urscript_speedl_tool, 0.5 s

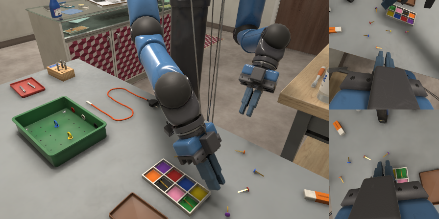R 115 444 361, 43 82 -38, -66 0 -75, 10. L 230 399 570, -37 74 -55, -83 0 56, 9. Camera 503, 0 57 82, 100 -1 0

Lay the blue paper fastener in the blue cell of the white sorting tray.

speedl(in_tool([0.060, -0.199, 0.060, 0.09, 0.00, -0.10]), a=5) # right
rq_move(228) # right
speedl(in_tool([0.000, 0.000, 0.000, 0.00, 0.00, 0.00]), a=5) # left
rq_move(229) # left
